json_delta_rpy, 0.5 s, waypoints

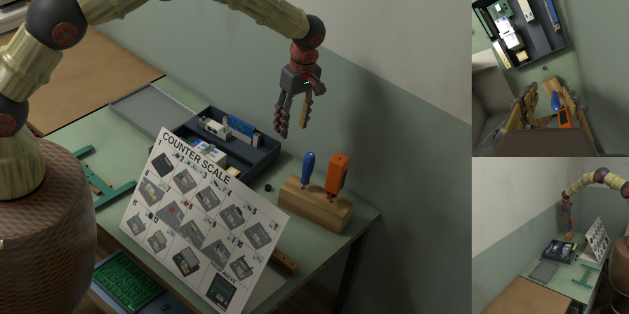R 559 -495 248, -1 0 -100, 80 -60 0, 58. Base. Camera -845 -790 1367, 72 22 -66, 36 -93 8

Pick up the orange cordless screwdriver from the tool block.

{"arm": {"position": {"x": -44.8, "y": -148.0, "z": 19.6}, "rotation": {"roll": -0.3, "pitch": -0.4, "yaw": 26.4}}, "base": {"forward": -0.1, "left": 0.0, "turn_left": 0.0}}
